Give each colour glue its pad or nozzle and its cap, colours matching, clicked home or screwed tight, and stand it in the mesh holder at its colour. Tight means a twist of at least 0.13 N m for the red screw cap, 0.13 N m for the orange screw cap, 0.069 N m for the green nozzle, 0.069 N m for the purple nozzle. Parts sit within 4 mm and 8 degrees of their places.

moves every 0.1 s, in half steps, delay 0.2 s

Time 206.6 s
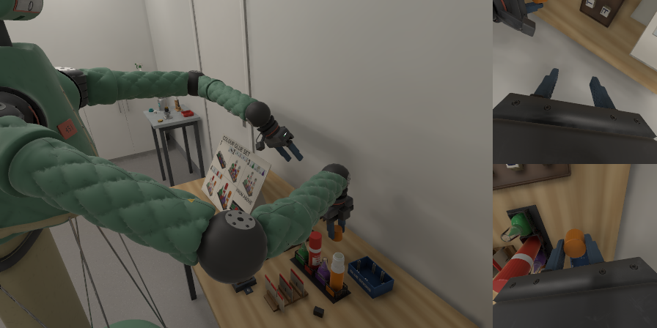C526 R564663451510599503579490561036e486579348 L537617503558581498450537578060e431560606

R480432420488412499500
R480428420487412501500
R480432420489412503500
R478440426489416510500
R479448430490420514500
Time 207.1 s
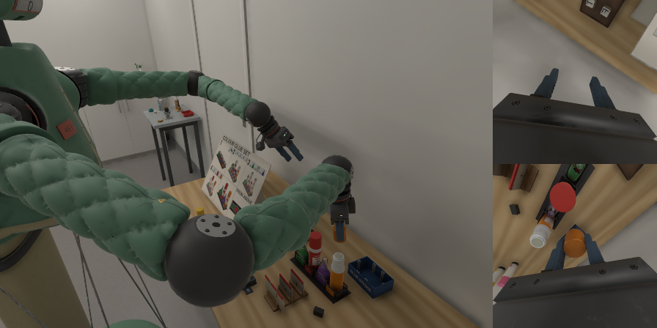C526 R560646431512599503510496599036e480566327 L537617502558581498450537578060e431560606

R479464447493434513500
R485482463495452511500
R491504481496474507500
R495514495
R496514501
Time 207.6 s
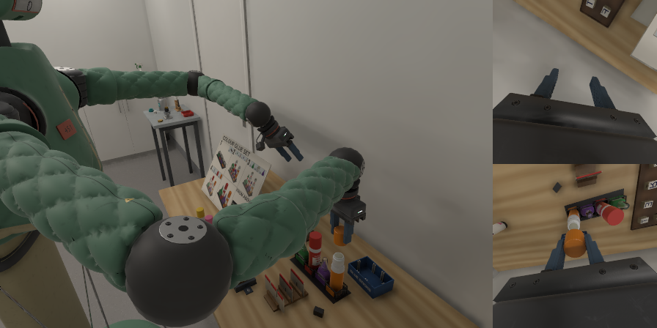C526 R555635415502600501450500587036e475558317 L537617502558581498450537578060e431560606

hold
hold
hold
hold
R497496503
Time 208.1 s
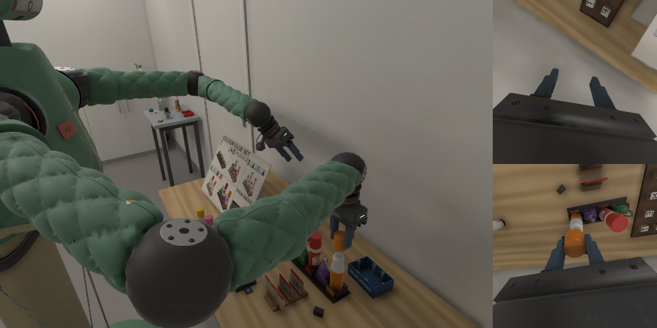C526 R555638414500600500447500585036e475559317 L537617502558581498450537578060e431560606

R498496506
R497496505
hold
hold
R498496501
R498496501500500500490
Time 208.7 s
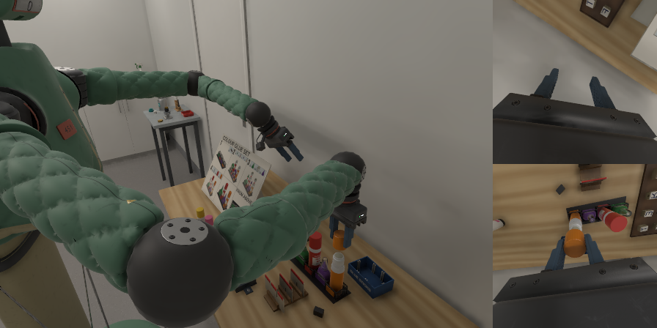C526 R555638414500600500447500585036e475559317 L537617502558581498450537578060e431560606

R499498504499500502490
R499500504497500505490
R499504504493498513500
R501508504489500518500
R502516507486500523500
R502522507484500523500
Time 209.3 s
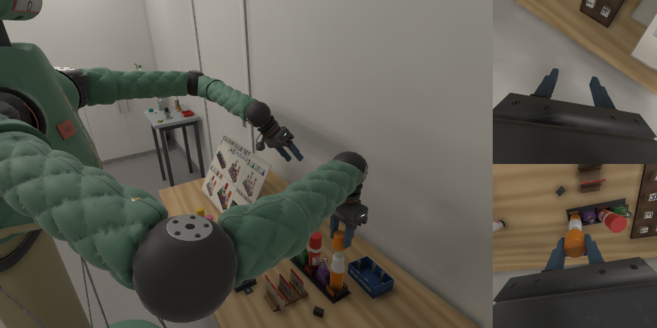C526 R555639415494600497446500584035e478560322 L537617502558581498450537578060e431560606

R501526504487500517500
R499528502491500510500
R498522501
R498514501498500501500
R498506501500500500500
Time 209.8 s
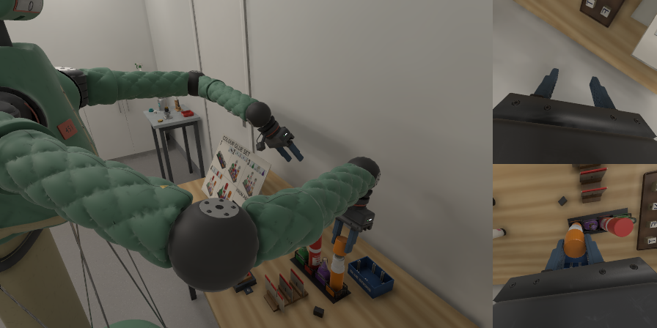C526 R556645416480597487446500584035e483562331 L537617502558581498450537578060e431560606

hold
R496500499
R494498498
R492498498
R492496498501500498500
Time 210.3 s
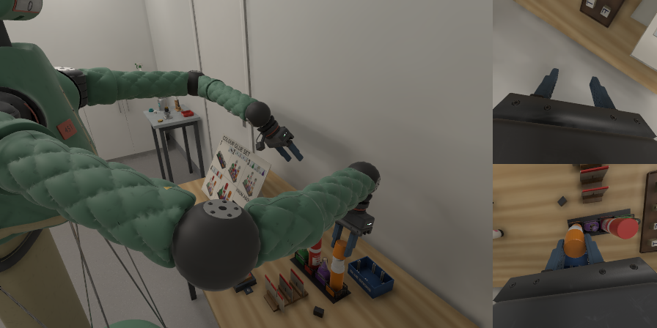C526 R556648415479597486446500584035e483563332 L537617502558581498450537578060e431560606

R492498498507500487500
R494500498514500477500
R495502497520500470500
R494500498520500472500
R498500501513500481500
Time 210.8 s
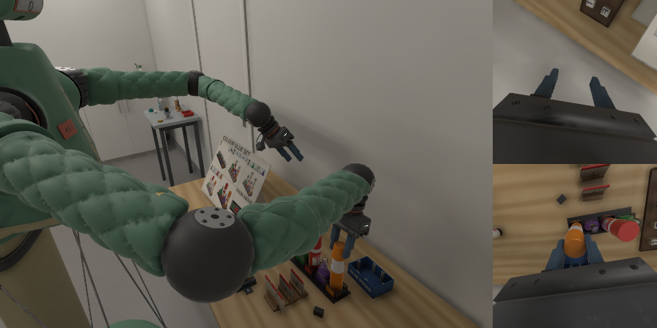C526 R555649415490599493446501584035e478564323 L537617502558581498450537578060e431560606

hold
hold
hold
R498498501
hold
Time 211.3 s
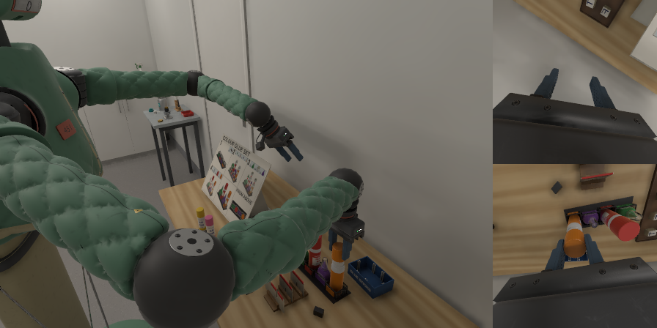C526 R555649415501600500446500584035e476564319 L537617502558581498450537578060e431560606

hold
hold
hold
hold
R498502501
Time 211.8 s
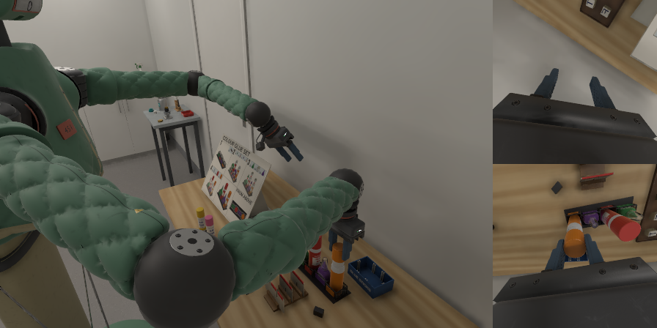C526 R555649415501600500446500584035e475564319 L537617502558581498450537578060e431560606

R498510501
R498518501
R498520501
R498516501e513508522
R498510501500504500500e511506520
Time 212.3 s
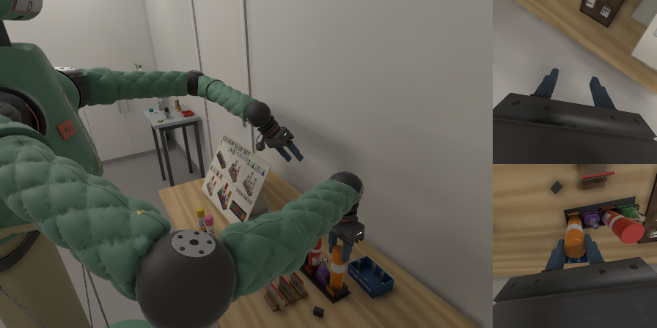C526 R555652415501600500446500584035e476566319 L537617502558581498450537578060e431560606

R499502502500526500500
R498502501500552500500
R498502501500582500500
R498502501500604500500
R498504501500616500500
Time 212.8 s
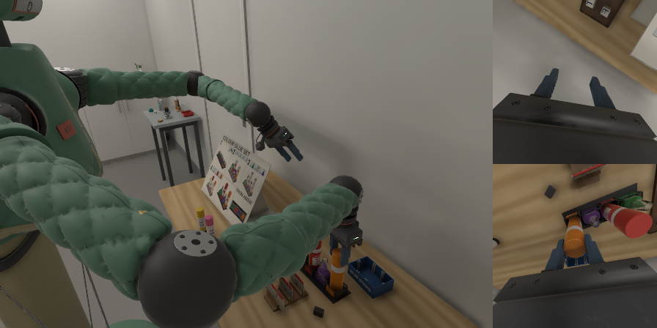C526 R555654415501600500477500597035e476567320 L537617502558581498450537578060e431560606

R498504501502618501500
R498504501502618499500
R498504501500618500500e504518516
R498504501500618500500
R498504501502620501500
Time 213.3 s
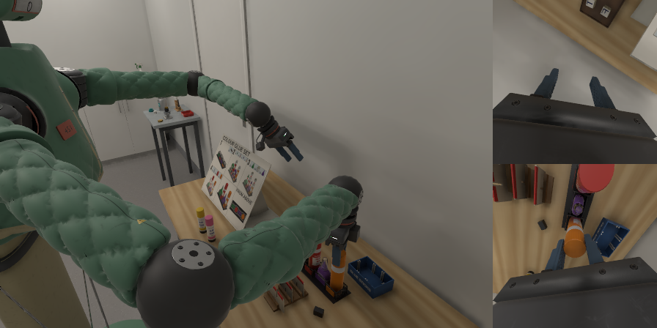C526 R555655415501600500563499578035e475570320 L537617502558581498450537578060e431560606

R496504501502618499500
R496504501501618498500
R498504501501618498500
R498504501502618501500e504520516
R498504501502618499500
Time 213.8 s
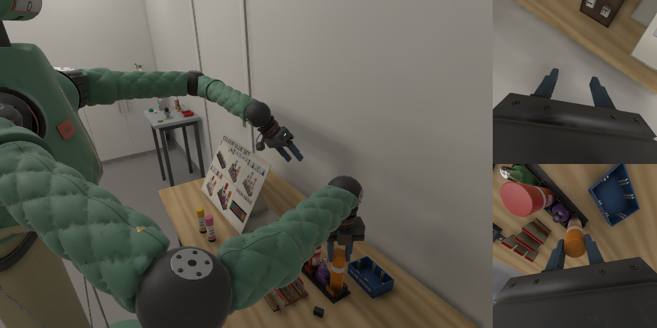C526 R555655415500600500599500485035e474573320 L537617502558581498450537578060e431560606

R498504501501616498500
R498504501501618498500
R498504501501620498500
R498504501501620498500
R498504501501620498500e504522518
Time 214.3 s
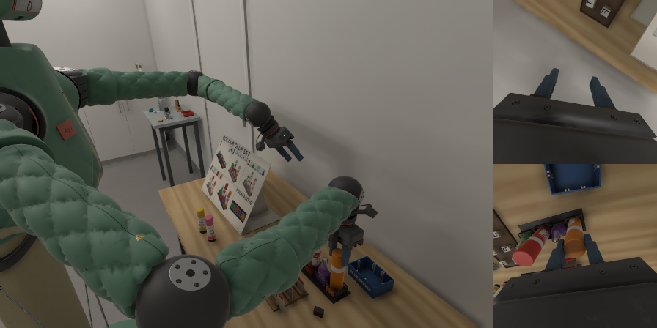C526 R555655415500600500538500407035e473577320 L537617502558581498450537578060e431560606

R498504501501616498500
R498504501501616498500
R498504501501618498500
R498504501500620500500
R498504499500620500500
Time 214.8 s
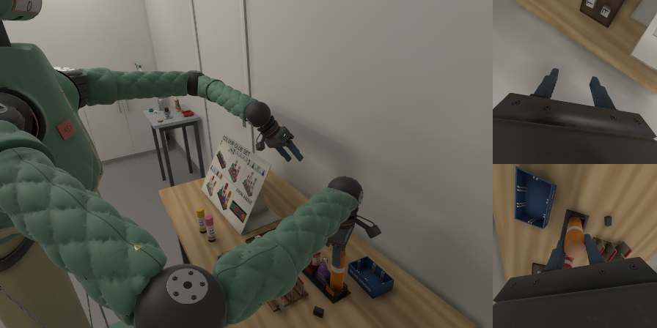C526 R555655415500600500431501427035e471582320 L537617502558581498450537578060e431560606

R498504501500610500500e502522517
R496504501501570498500
R496504501498528499500
R498504499500506500500
hold
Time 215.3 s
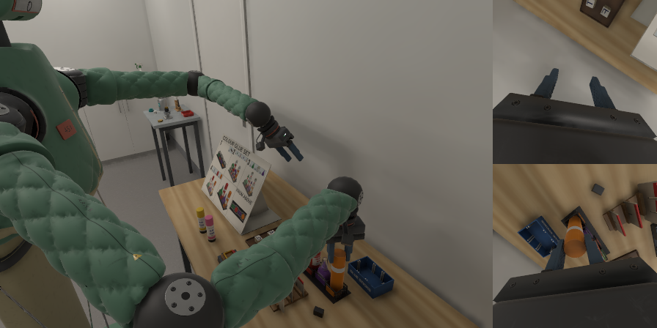C526 R555655415501600500400501492035e470585321 L537617502558581498450537578060e431560606

hold
hold
R496500501
R496498501498500499512
hold
hold
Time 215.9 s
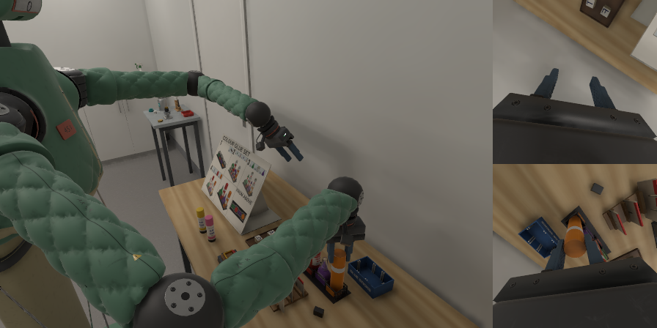C526 R555655415500600500400500493035e470585321 L537617502558581498450537578060e431560606

R498494501
R498492501501494498500
R498494501501466498500
R498498499500434500500
R498496501500408500500
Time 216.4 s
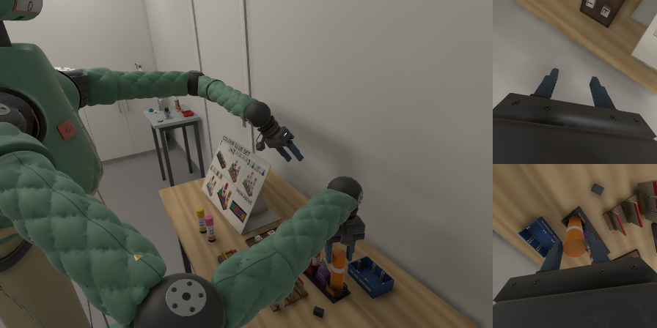C526 R555655415501600500401501489047e470585320 L537617502558581498450537578060e431560606

R498496501498394499500
R498496501498390499500
R498496501498386499500
R498496501500386500500e515484514
R498498501500386500500
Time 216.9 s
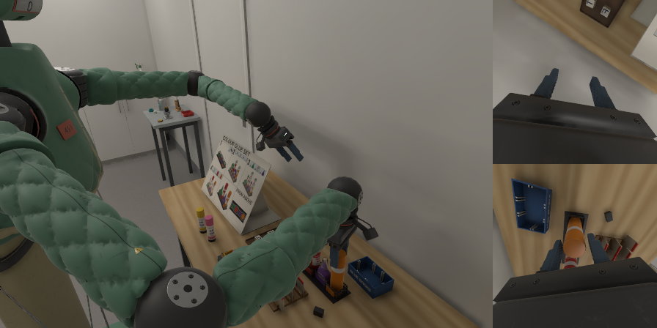C526 R555655415501600500444500417047e471582320 L537617502558581498450537578060e431560606

R498494501500388500500
R495496503500388500500
R498496501498386499500
R499496502498388499500
R498496501500386500500
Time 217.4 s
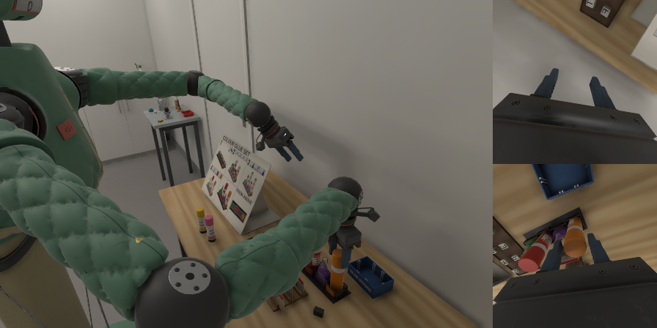C526 R555655415500600500541500409047e473577320 L537617502558581498450537578060e431560606

R496498501500386500500
R498496501500386500500e514488516
R498494501500388500500
R498496501500386500500
R498498501498388499500
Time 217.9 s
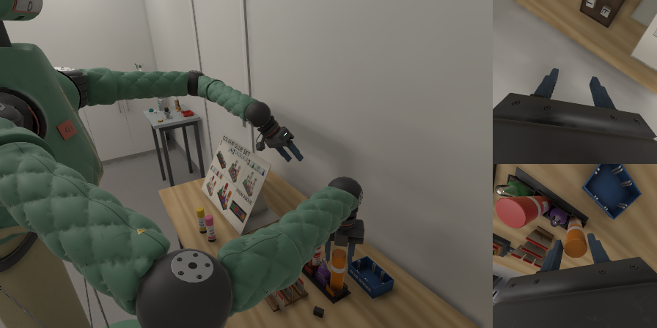C526 R555655415500600500600500496047e474572320 L537617502558581498450537578060e431560606

R499496502498388499500
R498494501500384500500
R496496501500386500500
R498496501500390500500e510492515
R498496501500400500500
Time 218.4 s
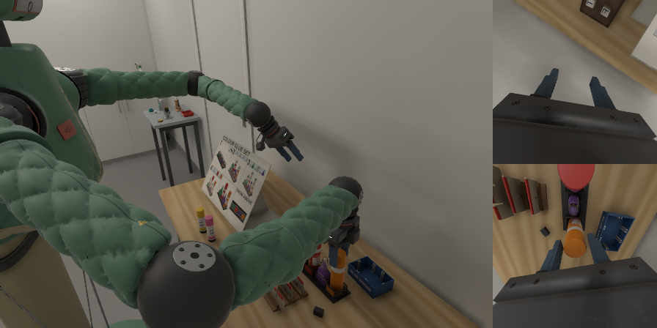C526 R555655415500600500564500576047e475570320 L537617502558581498450537578060e431560606

R498496501498414499460
R498498501498446499460
R498496501500478500460
R498496501500496500490
R498496501500504500490
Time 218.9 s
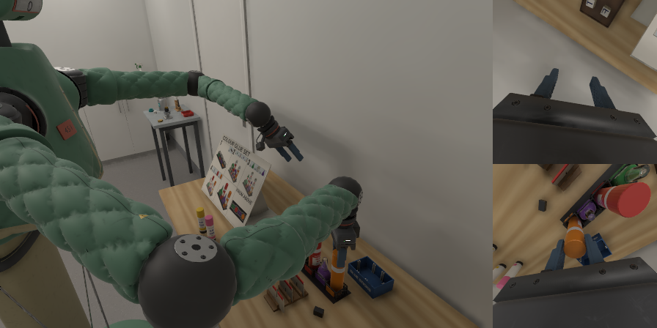C526 R555655415500600500499500600036e476568320 L537617502558581498450537578060e431560606

R498500501500526500490
R498502501500552500500
R498504501501582498500
R498504501501604498500
R498504499500614500500e508518519
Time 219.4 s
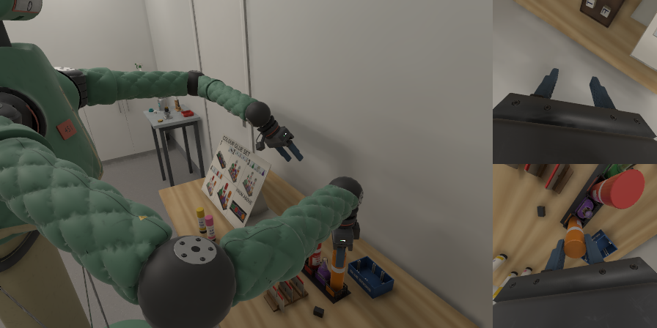C526 R555655415500600500523500597036e475569320 L537617502558581498450537578060e431560606

R498504499500616500500
R498504499500618500500
R498504499501620498500
R496504499501616498500
R496504499501618498500
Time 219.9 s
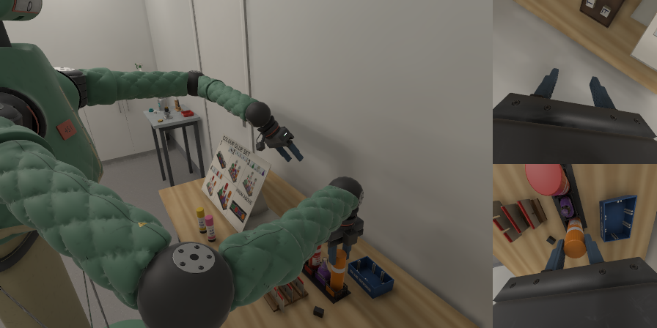C526 R555656415500600500597500523036e474572320 L537617502558581498450537578060e431560606

R496506499500616500500e504520516
R498508501500618500500
R498512501500616500500
R496516501500618500500
R496522501501616498500
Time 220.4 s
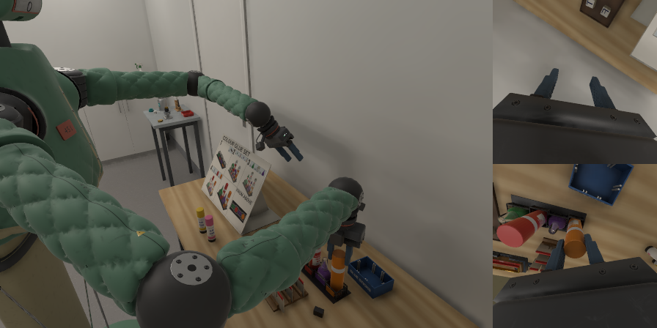C526 R555656415500600500569500428036e474576320 L537617502558581498450537578060e431560606

R496526501501616498500
R496528499502616501500e500530516
R496532499502618499500
R496532501501616498500
R496532501501614498500
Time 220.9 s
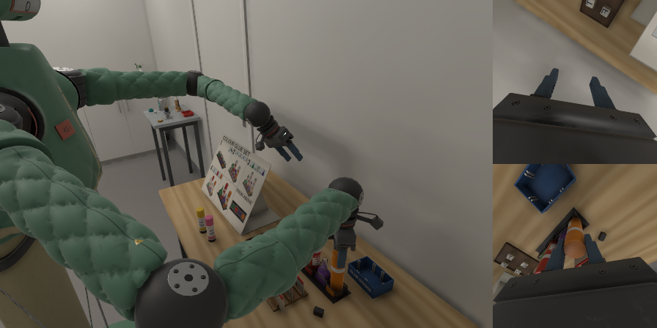C526 R555656415500600500475500403036e473580321 L536617502558581498450537578060e432560606

R496532501502604499500
R494532498502590499500
R494532500502582499500
R496532501500572500500
R496532501500564500500
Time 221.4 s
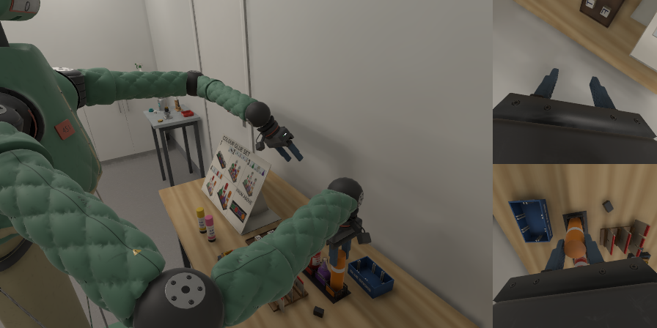C526 R555656415500600500410500456036e471585321 L537617503558581498450537578060e432560606

R496532501502554499500e499520512
R496532499501534498500
R496532499501516498500
hold
hold
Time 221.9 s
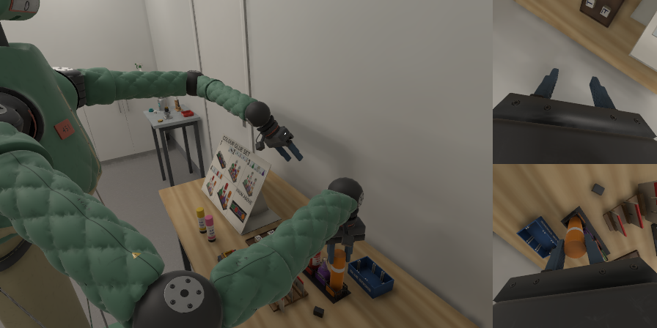C526 R555656415500600500400500491036e471586322 L536617503558581498450537578060e432560606

R496514499
R496500499500500500512
R499498498
R496498499501500498500
hold
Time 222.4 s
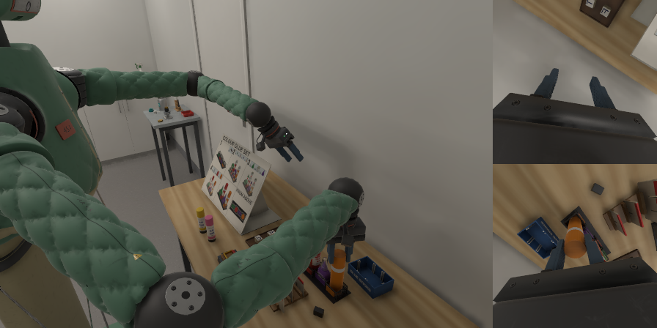C526 R556656415499600500400499492048e471586321 L537618503558581498450537578060e431560606

R494488500
R496480501
R498470501
R498454501501500498500
R494440500501500496500
